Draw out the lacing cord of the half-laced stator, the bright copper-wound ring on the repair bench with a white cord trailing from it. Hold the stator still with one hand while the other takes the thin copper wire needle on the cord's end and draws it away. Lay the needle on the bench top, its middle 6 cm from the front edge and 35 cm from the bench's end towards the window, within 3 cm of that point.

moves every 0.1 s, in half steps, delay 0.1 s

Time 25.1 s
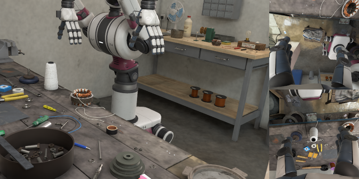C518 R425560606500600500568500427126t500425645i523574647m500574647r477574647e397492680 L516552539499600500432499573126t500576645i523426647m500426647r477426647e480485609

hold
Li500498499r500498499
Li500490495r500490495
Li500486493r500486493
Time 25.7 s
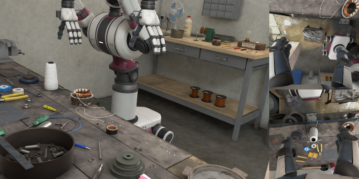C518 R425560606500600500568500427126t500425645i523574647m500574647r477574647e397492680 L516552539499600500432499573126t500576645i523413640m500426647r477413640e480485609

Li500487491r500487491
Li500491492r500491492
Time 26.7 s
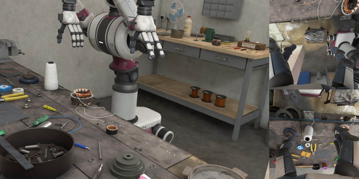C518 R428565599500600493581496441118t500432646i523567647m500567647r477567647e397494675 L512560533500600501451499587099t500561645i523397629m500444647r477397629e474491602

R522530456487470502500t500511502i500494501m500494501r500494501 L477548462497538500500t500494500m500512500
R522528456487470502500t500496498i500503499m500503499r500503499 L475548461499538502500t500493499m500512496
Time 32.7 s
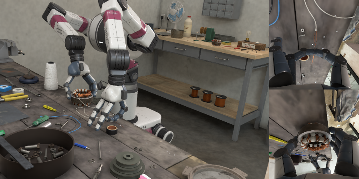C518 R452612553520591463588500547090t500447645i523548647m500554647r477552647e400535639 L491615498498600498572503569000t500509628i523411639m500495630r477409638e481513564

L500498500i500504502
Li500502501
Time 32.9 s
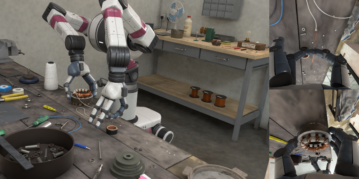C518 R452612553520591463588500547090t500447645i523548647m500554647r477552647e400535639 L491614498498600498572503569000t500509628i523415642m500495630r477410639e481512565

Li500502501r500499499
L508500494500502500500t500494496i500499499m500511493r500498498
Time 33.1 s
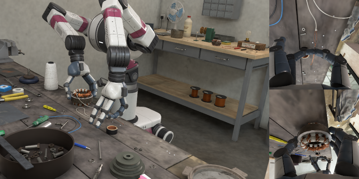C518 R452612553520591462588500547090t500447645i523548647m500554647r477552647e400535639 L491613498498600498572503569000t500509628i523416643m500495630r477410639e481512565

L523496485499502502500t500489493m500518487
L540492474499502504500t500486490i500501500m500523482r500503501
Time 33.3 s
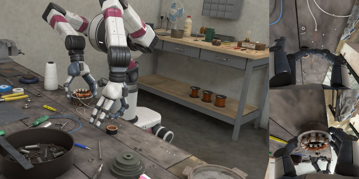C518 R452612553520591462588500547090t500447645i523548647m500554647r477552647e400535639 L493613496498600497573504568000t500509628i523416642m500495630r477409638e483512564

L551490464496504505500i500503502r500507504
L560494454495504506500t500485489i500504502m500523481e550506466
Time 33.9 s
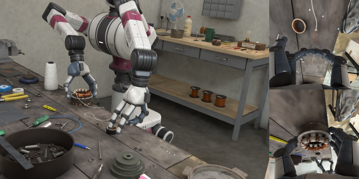C518 R452612553520591462588500547090t500447645i523548647m500554647r477552647e400535639 L511612482491599494575511565000t500509628i523421644m500495631r477418644e497515554

L554526449495504506500
Rt500519499m500489500r500489500 L544532461495504506500
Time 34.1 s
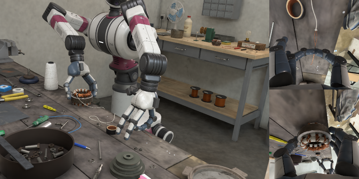C518 R452612553520591462588500547090t500447645i523548647m500554647r477552647e401535639 L517615475489599492576513564000t500509629i523421645m500495631r477421645e503519550

L533532470493504505500
L520526480495504503500
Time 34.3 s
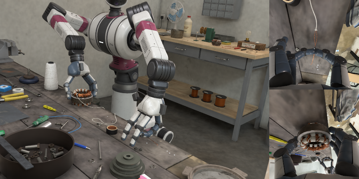C518 R452612553520591462588500547090t500447645i523548647m500554647r477552647e400535640 L521618472487599491577516562000t500509629i523422645m500495631r477421645e509523546

L512518489495504503500
L507510495
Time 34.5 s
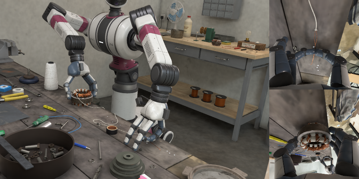C518 R452612553520591463588500547089t500447645i523548647m500554646r477552647e401535639 L523621469485598489577519560000t500509629i523422645m500495631r477421645e513527544

hold
hold
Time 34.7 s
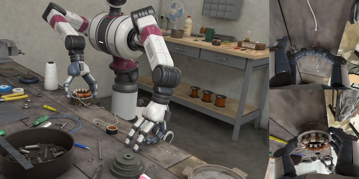C518 R452612553520591462588500547089t500447645i523548647m500554646r477552647e401535639 L524621469485598488577519560000t500509629i523422645m500495631r477421645e514527544

Lt500485489i500501500m500523481r500501500
Lt500492495m500512492
Lt500501500i500499500m500501500r500499500
Lt500502500i500499500m500499500r500499500
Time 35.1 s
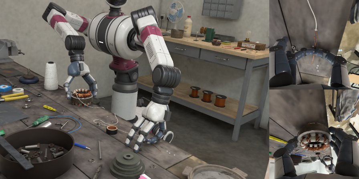C518 R452612553520591463588500547089t500447645i523548647m500554646r477552647e401535639 L524621469485598488577519560000t500509629i523423645m500496631r477422645e514527544

Lt500509500i500489495m500490500r500489495
Lt500510501i500485491m500488500r500486492
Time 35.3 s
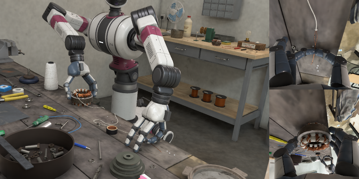C518 R452612553520591463588500547089t500447645i523548647m500554646r477552647e401535639 L524621469485598488577519560000t500510629i523421645m500495631r477420645e514527544

Lt500508500i500481488r500486492
Lt500506501i500487491m500494500r500490493
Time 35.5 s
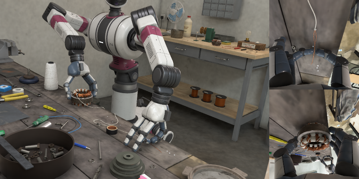C518 R452612553520591462588500547089t500447645i523548647m500554646r477552647e401535639 L524621469485598488577519560008t500514629i523414641m500489631r477413641e514527544

Lt500504501i500490492r500491493
Lt500504501r500493494
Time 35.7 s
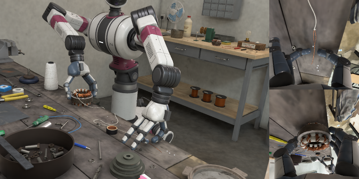C518 R452612553520591462588500547089t500447645i523548647m500554646r477552647e401535639 L524621469485598488577519560017t500518628i523402633m500484631r477405636e514527544

Lr500494495
Li500498498
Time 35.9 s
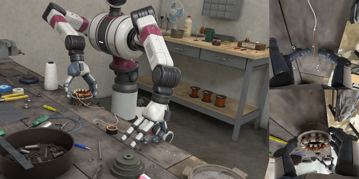C518 R452612553520591462588500547089t500447645i523548647m500554646r477552647e401535639 L524621469485598488578519560018t500519628i523399631m500483631r477401632e514527544

L500500500r500498498
L500496500
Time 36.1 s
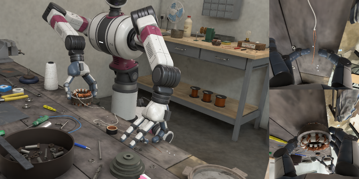C518 R452612553520591462588500547089t500447645i523548647m500554646r477552647e401535639 L524621469485598488578519560019t500520628i523398630m500483631r477398630e514527544

L500494500
L498484499t500500501r500499499
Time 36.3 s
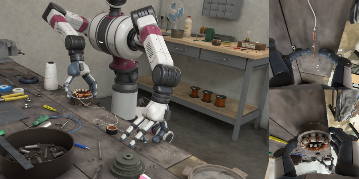C518 R452612553520591463588500547089t500447645i523548647m500554646r477552647e401535639 L524620469485598488578519560020t500521629i523398629m500483631r477398630e514526544

L498470499t500498500
L500462500
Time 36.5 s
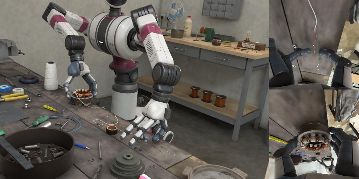C518 R452612553520591463588500547089t500447645i523548647m500554646r477552647e401535639 L524619469485598488578519560020t500521629i523398629m500483631r477398629e514526545

L500460500
L500470500
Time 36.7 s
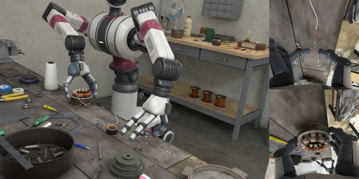C518 R452612553520591463588500547089t500447645i523548647m500554646r477552647e401535639 L524613469485598488577519560019t500519629i523398629m500483631r477398629e514522546

L500486500
hold
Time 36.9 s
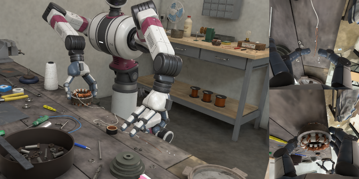C518 R452612553520591462588500547089t500447645i523548647m500554646r477552647e401535639 L524611469485598488578519560019t500519629i523398629m500483631r477398629e514521546

hold
Rt500513500i500492500m500493501r500492500 L502496501
Rt500504500i500498500m500498500r500498500 L505490504
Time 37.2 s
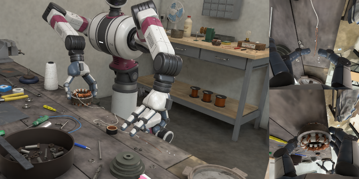C518 R452612553520591463588500547089t500447645i523548647m500554646r477552647e401535639 L524611469485598488578519560019t500519629i523398629m500483631r477398629e514521547

Rt500499500i500501500m500501500r500501500 L508484506
R500498500t500498500i500502500m500502500r500502500 L511482509e499488504
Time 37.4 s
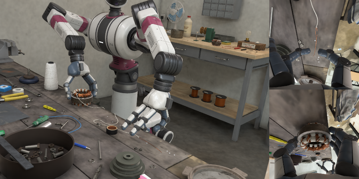C518 R452612553520591463588500547091t500446645i523548647m500555646r477553646e401535639 L524610470485598488578519560019t500519629i523398629m500483631r477398629e514520547

Rt500497500i500503500m500503500r500503500 L511480512
R499496502t500495500i500505500m500504500r500504500 L512476513
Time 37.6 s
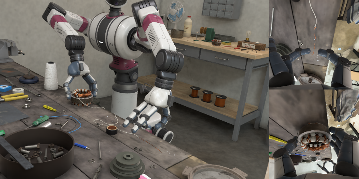C518 R452612553520591462588500547094t500445645i523550647m500556646r477554647e400535639 L526608471485598488577519560019t500519629i523398629m500483631r477398629e514518548

R498486506t500488500i500515500m500511500r500512500 L515472513
R495476512t500484500i500520500m500515500r500516500 L515472513
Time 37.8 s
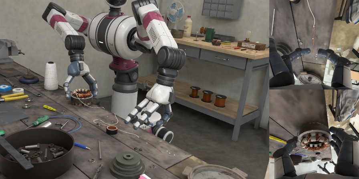C518 R451611553520591462588500547098t500443645i523553647m500559646r477556647e400534640 L527605472485598488577520560019t500519629i523398629m500483631r477398629e515515550

R491462516i500516500m500509500r500512500 L512474513
R488450521m500504500r500506500 L512474513
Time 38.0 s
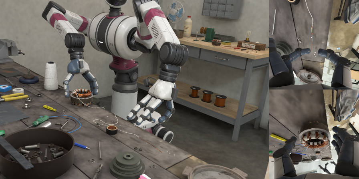C518 R451608555520591462588500547119t500433645i523567647m500569646r477568647e399532642 L529602474485598488578519560019t500519629i523398629m500483631r477398629e515513551

R484436531t500496500 L514474512
R485428540t500499500 L515476513
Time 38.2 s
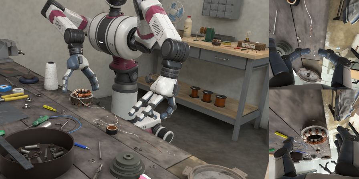C518 R449602557520590462588500547124t500429645i523571647m500570646r477571647e396527645 L530599475485598488577519560019t500519629i523398629m500483631r477398629e516511552

R484432544 L511478512
R485440542 L509480508
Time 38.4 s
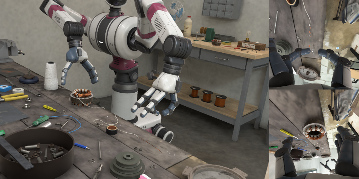C518 R448594562520590462589500547125t500428645i523571647m500571646r477571647e393522650 L531597477485598488578520560019t500519629i523398629m500483631r477398629e517509554

R487454537 L508486506
R492466528 L505492504
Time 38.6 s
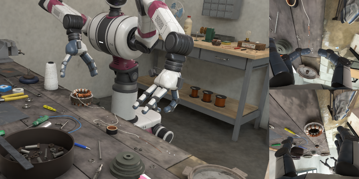C518 R446589565520590462589500547125t500428645i523571647m500571647r477571647e392520652 L532595477485598488578519560019t500519629i523398629m500483631r477398629e517508554

R496482515 L502496501
L500498500
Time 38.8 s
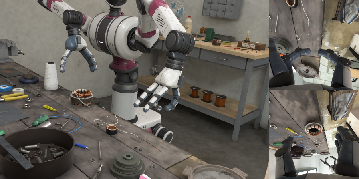C518 R445585569520590462588500547125t500428645i523571647m500571647r477571647e390517656 L533594478485598488578519560019t500519629i523398629m500483631r477398629e517507555

R500500500
hold
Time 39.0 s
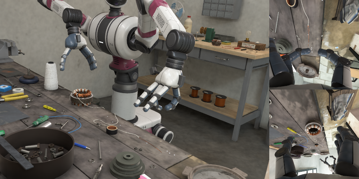C518 R445585569520590462588500547125t500428645i523571647m500571647r477571647e390518656 L533594478485598488578519560019t500519629i523398629m500483631r477398629e517507555

hold
hold
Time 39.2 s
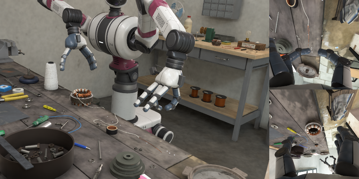C518 R445585569520591462588500547125t500428645i523571647m500571647r477571647e390518656 L533594478485598488578519560019t500519629i523398629m500483631r477398629e517507555

hold
hold
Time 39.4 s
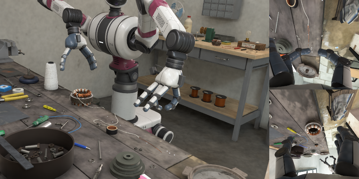C518 R445585569520591462588500547125t500428645i523571647m500571647r477571647e390518656 L533594478485598488578519560019t500519629i523398629m500483631r477398629e517507555

hold
hold
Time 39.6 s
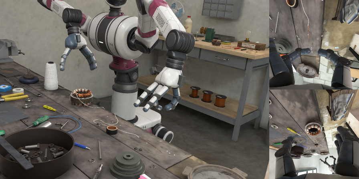C518 R445585569520591462588500547125t500428645i523571647m500571647r477571647e390518656 L533594478485598488578519560019t500519629i523398629m500483631r477398629e517507555

hold
